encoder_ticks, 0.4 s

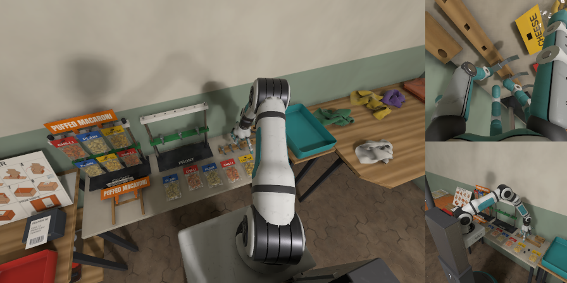R joints 24 64 83 12 26 -125, 641 -230 90, 16 3 -99, 0 100 3, 28, tips 0 -22 145, 110 -36 132, 13 18 145, -13 18 145, -111 -36 131. Torso joints 788. Base. Camera 14 160 1007, 57 -20 -79, -33 -94 0
2320,2776,2988,2188,2348,631,28,0,-22,145,110,-36,132,13,18,145,-13,18,145,-111,-36,131,788,0,0,2048

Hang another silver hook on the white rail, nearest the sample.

2319,2784,2981,2189,2346,631,33,0,-25,147,112,-37,130,14,20,146,-14,20,146,-114,-37,128,788,0,0,2048
